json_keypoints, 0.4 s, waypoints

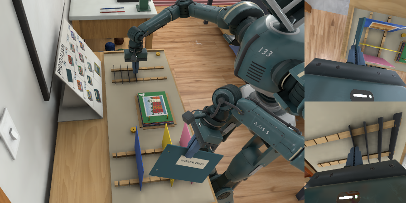R 470 -381 36, 0 0 -100, 100 -8 0, 2. L 447 283 235, 39 9 -92, -9 -99 -14, 3. Base. Camera 698 691 884, -21 -69 -70, -97 25 5
{"right": {"points": [469.6, -381.5, 156.0, 459.2, -380.5, 36.0, 480.7, -382.1, 36.0]}, "left": {"points": [400.7, 271.8, 345.3, 445.8, 271.2, 233.5, 447.9, 294.3, 236.7]}, "base": [0.0, 0.0, 0.000]}

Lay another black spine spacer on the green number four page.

{"right": {"points": [468.9, -379.9, 171.0, 459.2, -378.9, 51.0, 479.2, -380.4, 51.0]}, "left": {"points": [400.5, 271.7, 345.5, 445.9, 272.6, 234.0, 447.7, 292.8, 236.8]}, "base": [0.0, 0.1, 0.000]}
